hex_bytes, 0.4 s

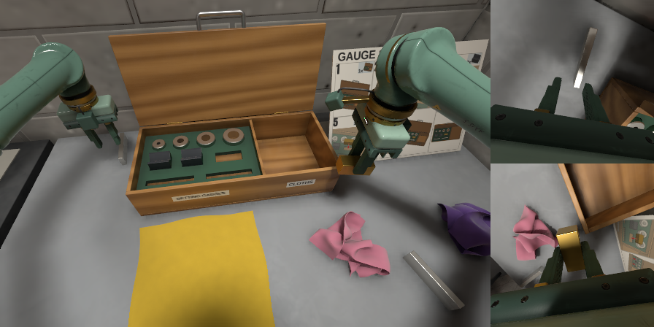R 230 366 312, -1 100 0, 3 0 100, 30. L -369 442 449, 0 100 -1, 96 0 29, 36. Base. Head 0 50. Camera 520, 0 77 64, 100 0 0

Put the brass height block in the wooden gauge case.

BCD91A8048067E774BFE2800800800800800800AD3800800800800800
